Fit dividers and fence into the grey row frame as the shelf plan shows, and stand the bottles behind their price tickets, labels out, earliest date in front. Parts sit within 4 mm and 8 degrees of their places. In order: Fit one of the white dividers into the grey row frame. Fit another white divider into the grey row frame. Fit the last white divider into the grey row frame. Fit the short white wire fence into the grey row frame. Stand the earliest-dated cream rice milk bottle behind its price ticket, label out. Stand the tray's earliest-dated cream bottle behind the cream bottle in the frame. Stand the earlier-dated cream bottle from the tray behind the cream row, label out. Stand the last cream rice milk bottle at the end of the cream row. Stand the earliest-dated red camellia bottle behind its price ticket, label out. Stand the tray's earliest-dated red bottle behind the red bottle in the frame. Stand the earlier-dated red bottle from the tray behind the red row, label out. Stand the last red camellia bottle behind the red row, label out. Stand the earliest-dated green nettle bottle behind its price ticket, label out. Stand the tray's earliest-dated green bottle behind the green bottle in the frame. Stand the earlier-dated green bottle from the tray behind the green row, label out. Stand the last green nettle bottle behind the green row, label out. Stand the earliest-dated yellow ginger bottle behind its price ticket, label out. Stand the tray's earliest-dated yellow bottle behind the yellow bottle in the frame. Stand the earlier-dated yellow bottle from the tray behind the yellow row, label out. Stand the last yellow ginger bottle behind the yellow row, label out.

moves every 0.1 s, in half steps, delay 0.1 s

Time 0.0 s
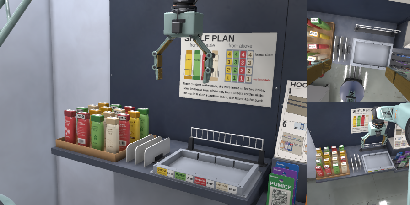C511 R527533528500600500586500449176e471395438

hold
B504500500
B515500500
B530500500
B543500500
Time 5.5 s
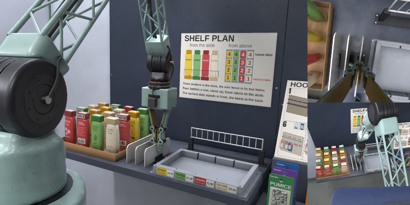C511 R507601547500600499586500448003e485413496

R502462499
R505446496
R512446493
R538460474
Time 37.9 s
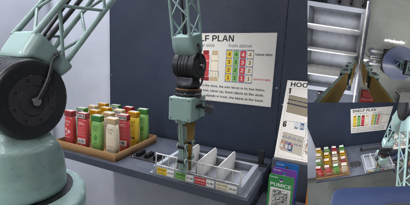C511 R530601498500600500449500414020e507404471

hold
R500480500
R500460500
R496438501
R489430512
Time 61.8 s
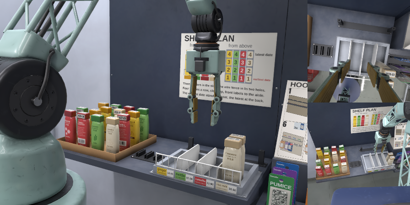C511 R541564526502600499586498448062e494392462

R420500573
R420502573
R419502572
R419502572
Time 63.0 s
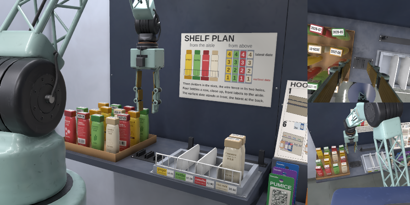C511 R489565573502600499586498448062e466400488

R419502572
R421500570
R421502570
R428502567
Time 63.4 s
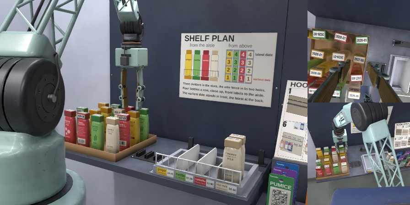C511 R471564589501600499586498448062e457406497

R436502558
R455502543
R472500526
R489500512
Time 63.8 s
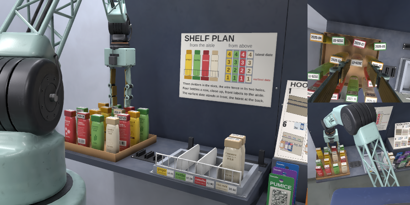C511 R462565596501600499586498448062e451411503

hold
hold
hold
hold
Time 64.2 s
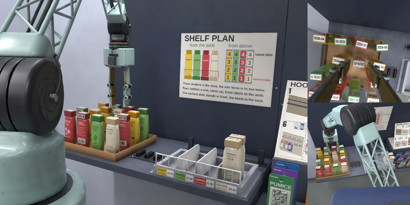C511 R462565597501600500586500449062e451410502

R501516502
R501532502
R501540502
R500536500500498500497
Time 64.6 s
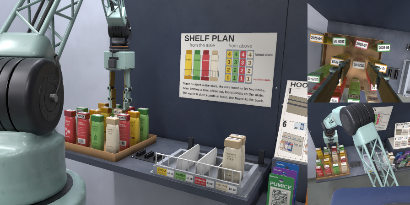C511 R462570597500600500586500449062e452413505

R500524500
R500512500
hold
R500500500501500502486
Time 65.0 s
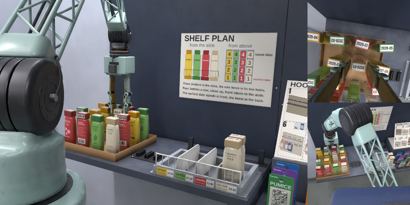C511 R462574597500600500586500449056e452414506

hold
hold
R500500500500500500492
hold
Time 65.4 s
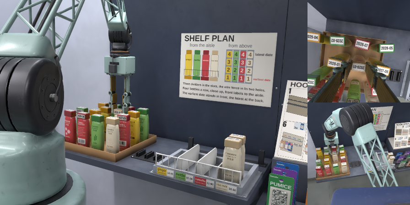C511 R462574597500600500586500449049e452414506

hold
R500484500500500500504
R500464500
R500430500
R500406500
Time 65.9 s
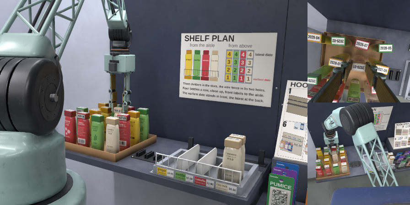C511 R462568597500600500586500449049e452411503

R500388500
R500386500
R500388500
R503388497
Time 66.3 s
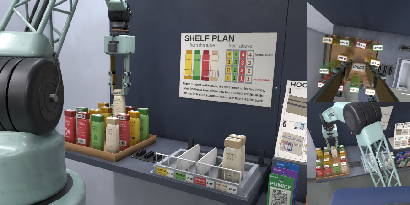C511 R462542597500600500586500449049e450402493

R514396491500504500500
R530410480500512500500
R555444460498530501500
R578472444498552501500
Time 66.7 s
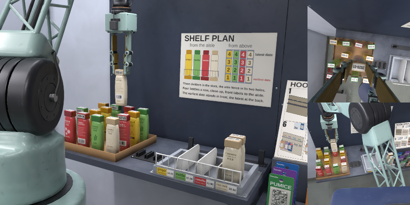C511 R467524594500600501582500443049e453394483

R587492436500570500500
R587498436499582498500
R587504436496588498500
R588510437496588498500
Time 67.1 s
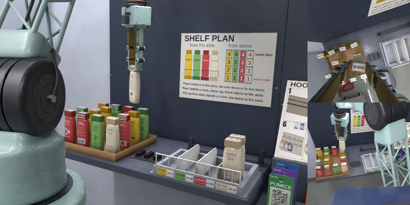C511 R486522580499600502540502408049e461389473

R586516437496588498500
R584520436497590497500
R586524437497590497500
R586524437499588498500
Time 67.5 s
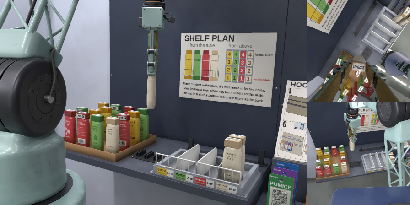C511 R507527564499600501464500407049e469386467

R585526440499588498500
R584526439496588498500
R584524438496588498500
R584524438497588497500
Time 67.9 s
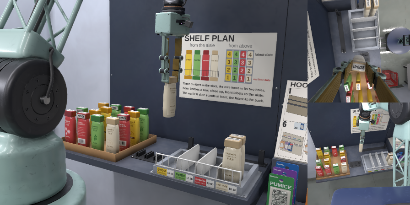C511 R525533551499600500414499449049e478386462

R586526437500588497500
R584526439499588498500
R586526437497588497500
R584526439496584498500
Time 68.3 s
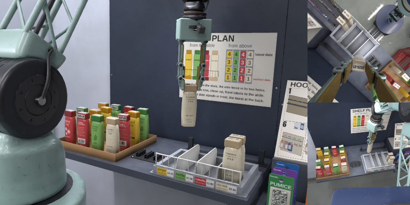C511 R542538539499600501400499507049e488387457

R586526437497568497500
R589528435497548497500
R589526435499526498500
R587526436
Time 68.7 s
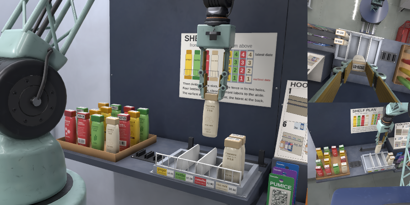C511 R563545523499600501414498551049e499389453

R583526440
R573524447
R553516461
R532508476
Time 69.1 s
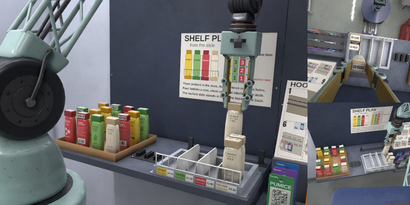C511 R578550511498600501414498552049e509393449

R514502491
hold
hold
R498498501499500498500
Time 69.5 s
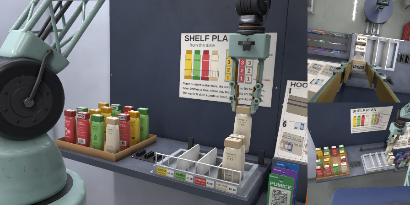C511 R580550510500600500414500551049e510393449

hold
R499510498
R497528497
R495552494
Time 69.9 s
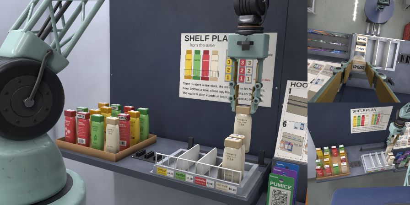C511 R580552510500600500414500552049e511394450

R494574489
R494578489
R496568493
R497546497
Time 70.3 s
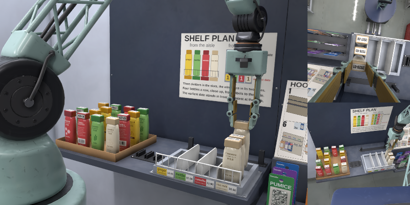C511 R579569508500600500414500551049e517399455

R499530498
R499516498500500500510
R500504500500500500506
hold
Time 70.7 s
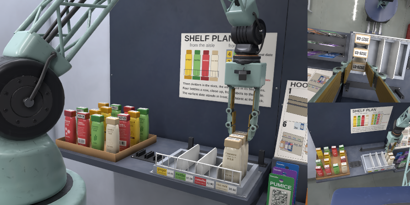C511 R579574507500600500414500551058e518401456

hold
hold
hold
hold
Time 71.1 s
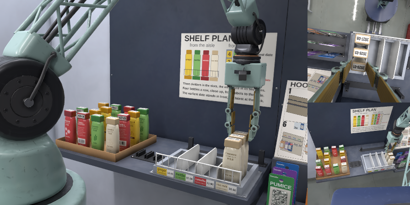C511 R579574508500600500414500552055e518401456

hold
R500484500
R496466501
R475456508500494500500
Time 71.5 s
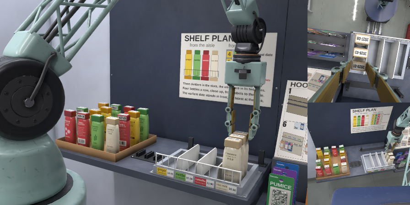C511 R578569508500600500414500551055e517400455

R451462519500486500500
R426476530500464500500
R410490535500440500507
R406498536498424501500
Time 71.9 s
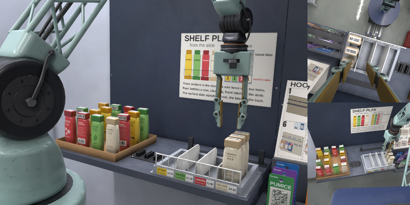C511 R561565514501600500402501520056e506394456

R407500535500416503500
R410500535500414503500
R411502534500414503500
R411500534500414503500
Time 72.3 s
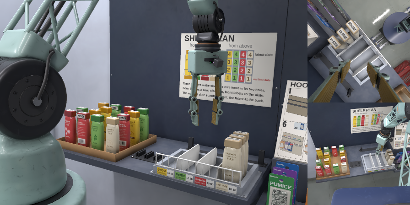C511 R544565521502600500407502463062e495391460

R411500534501414504500
R411500534499414506500
R411502534498414504500
R411502534500414503500
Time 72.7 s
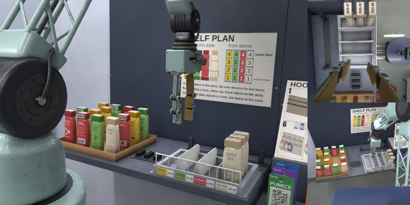C511 R525565528502600499449500414062e484389464

R410500535501414504500
R411500534501414504500
R411500534501414504500
R411500534501414504500
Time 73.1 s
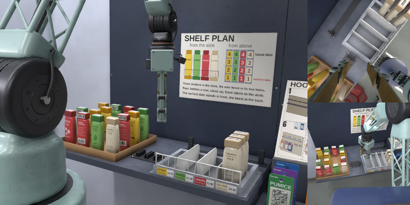C511 R505565536502600500512500401062e474388468

R410500535500414503500
R410500535500414503500
R408500537501418504500
R406500536501432504500
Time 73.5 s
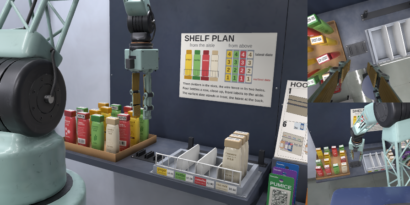C511 R483565545501600500575499433062e463389472

R400502539501448504500
R406502536500472503500
R419500533501492504500
R439500524501500504500
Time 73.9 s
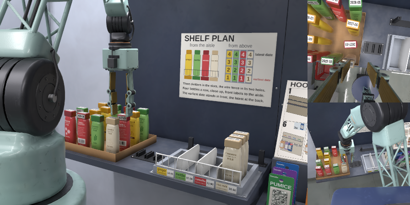C511 R465565552502600499586498449062e452390477

R463500515
R485502507
R497500503
hold
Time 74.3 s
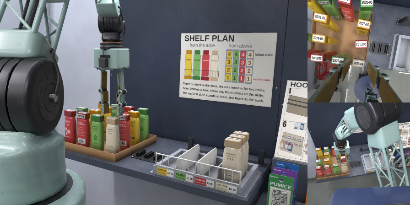C511 R460565554501600500586499448062e450390478

R500500500
R500504500
R500516500
R500530503500502500500
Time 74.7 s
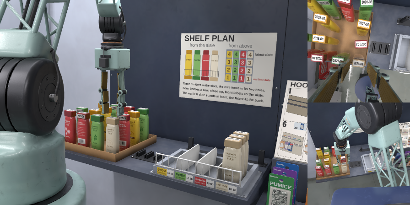C511 R460566553500600500585500448062e450391479

R500538503
R498536501500500500497
R500524500
R500512500
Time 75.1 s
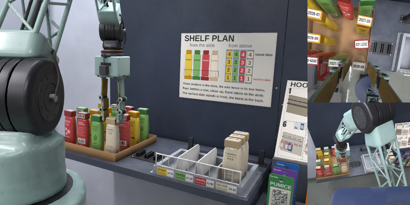C511 R460574554500600499585500448059e451395484

hold
R500500500
hold
R500500500500500500486
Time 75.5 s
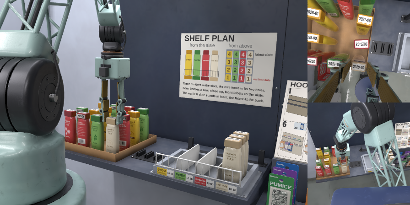C511 R460574554500600500585500448059e451395484

hold
hold
R500500500500500500493
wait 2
R500486500
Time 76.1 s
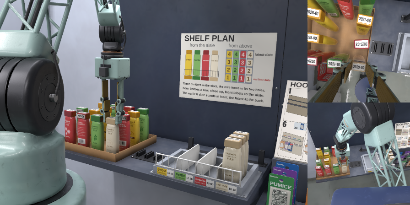C511 R460574554500600500585500448049e451395484

R500466500
R500434500
R503410500
R510396497
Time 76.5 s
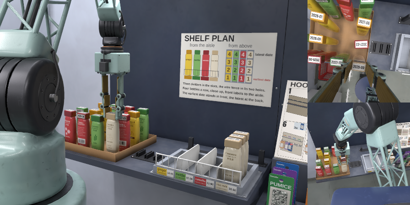C511 R460561554500600500585500448049e450389476

R519394498
R527396498
R537400498500500500500
R553410495
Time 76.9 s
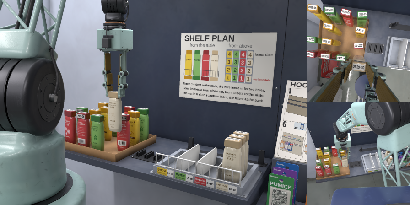C511 R465541553500600500585500448049e451381462

R569424492
R588450490
R599478488
R605498486
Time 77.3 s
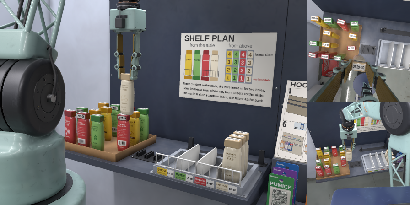C511 R484527551499600500585501448049e457379455

R608508483
R608516481
R606522480
R606526480
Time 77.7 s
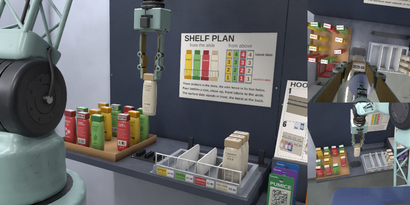C511 R507530547498600500585502448049e468381456

R606526478
R605526476499498496500
R603528474
R603526474
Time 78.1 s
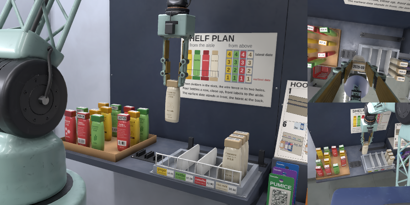C511 R526534543498600500586501448049e480385458

R604526472
R603528467
R603528467
R601528466
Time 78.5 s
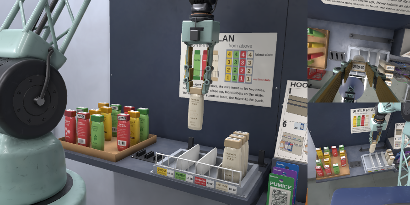C511 R551541535498600500586501448049e493389458

R600528461
R601528459
R597526457
R589524457
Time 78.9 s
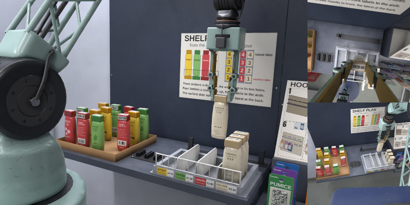C511 R573547527498600500586501448049e506395457

R576522460
R555518470
R534510482
R514504491
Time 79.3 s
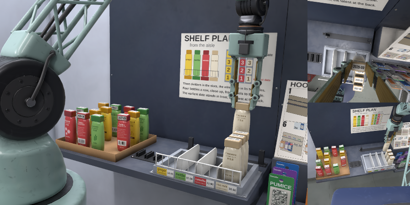C511 R585550520499600500586501448049e514398455

R503500497
R500500500
hold
R500502500
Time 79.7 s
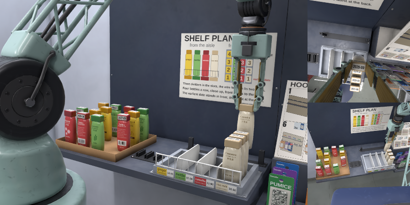C511 R586551520500600500586500448049e514398455

R497518497
R498538494
R497564490
R494580487
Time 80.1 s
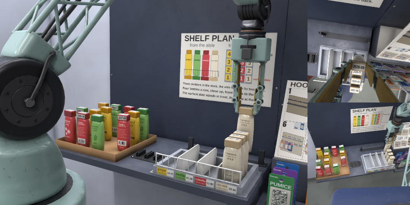C511 R585559518500600500586500448049e516401457

R494578489
R495558494
R497536497
R499522498500500500510
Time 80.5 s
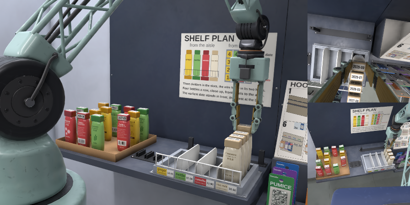C511 R585573517500600500586500448049e521406461

R499510498500500500506
R500504500
hold
hold
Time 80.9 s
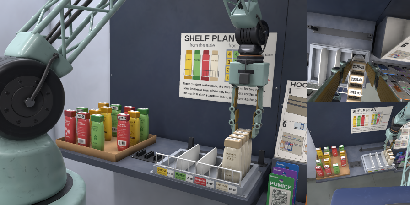C511 R584574517500600500586500448055e521406461

hold
hold
hold
hold
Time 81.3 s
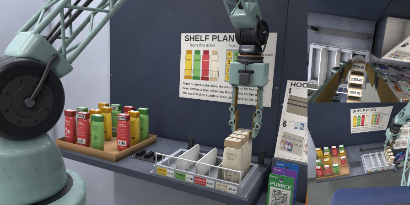C511 R584574517500600500586500448055e521406461

R500482500
R496466501
R476456509
R454462523
